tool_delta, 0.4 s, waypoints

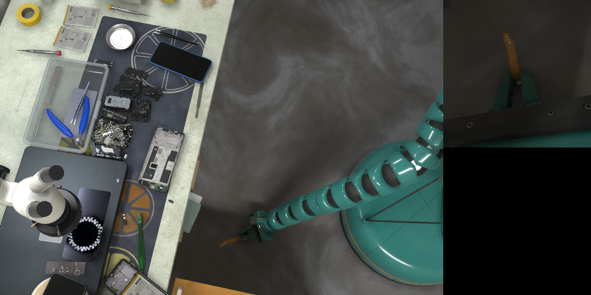R 108 1894 303, -66 72 -22, -31 0 95, 14. Camera 1913, 1 94 33, 100 -1 0

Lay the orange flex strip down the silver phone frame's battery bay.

R495500504
